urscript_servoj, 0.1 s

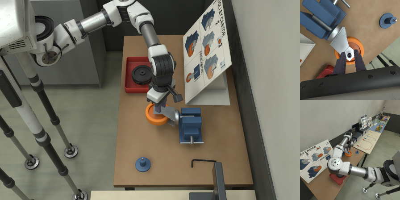R joints -18 98 83 107 78 92 142, 617 -287 150, -3 -3 -100, -79 -62 5, 22. Torso joints 644. Camera 425 -947 1150, 13 57 -81, 97 -26 -3
servoj([-0.3199, 1.7191, 1.4493, 1.8723, 1.3594, 1.6097, 2.4770])
rq_move(205)
set_torso([0.644])

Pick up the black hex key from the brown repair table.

servoj([-0.2432, 1.7133, 1.4502, 1.7429, 1.3331, 1.5443, 2.1613])
